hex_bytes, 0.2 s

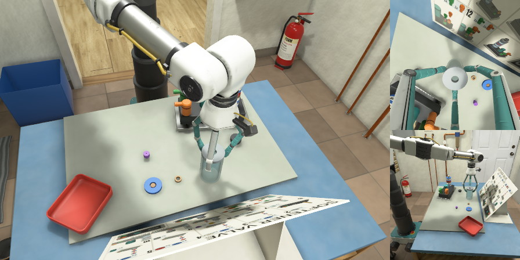R 73 587 414, 0 100 0, -96 0 -27, 53, tips 0 -32 199, 28 17 199, -29 16 199. Base. Camera 1484, 3 76 65, 100 -5 0

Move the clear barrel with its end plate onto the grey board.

7FB7F78018027FB81CC7D8007838158A285382975A86C835800800800
